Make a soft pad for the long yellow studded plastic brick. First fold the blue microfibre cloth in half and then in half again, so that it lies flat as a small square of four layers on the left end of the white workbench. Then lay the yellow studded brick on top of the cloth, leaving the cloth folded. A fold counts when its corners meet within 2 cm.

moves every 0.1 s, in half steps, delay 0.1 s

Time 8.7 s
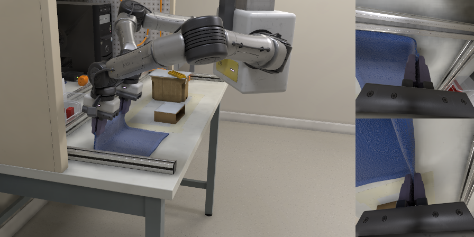C520 R457609572483598505406482527004e454536647 L445609525483598505405482527004e516533486

R578496476506500515500 L576496477504500517500e591524438
R575510475506500515500 L575512475504500517500
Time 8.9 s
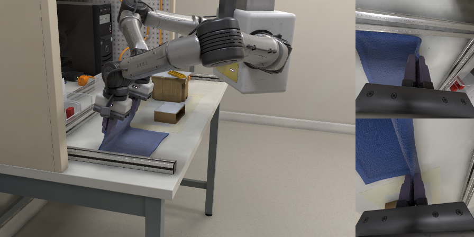C520 R465608569477597506407477527004e456533642 L453608522478597506406477526004e525533480

R572522477504500517500 L572522477506500515500
R566534479503500515500 L568534480505500514500e584546459
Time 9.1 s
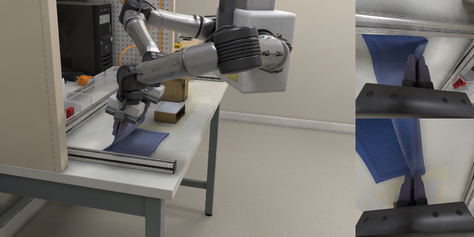C520 R475610566470595508409469527004e461531631 L462610519471595508408470526004e539538471

R562542481505500514500 L562542481505500514500e583552465
R555546484505500514500e535518435 L554546483505500514500
